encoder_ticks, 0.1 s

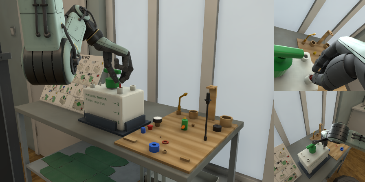R joints -97 1 114 -42 -101 66, 165 427 211, 9 3 -100, 95 30 9, 3, tips 20 45 149, 31 67 150, 8 66 150, -13 50 69. Torso joints 813. Base. Camera 301 -458 385, -7 97 -24, 100 7 -1
943,2055,3346,1566,894,2795,3,20,45,149,31,67,150,8,66,150,-13,50,69,813,0,0,2048

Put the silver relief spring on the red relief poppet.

943,2054,3343,1566,897,2799,0,19,52,147,30,64,149,8,62,149,-13,50,70,813,0,0,2048
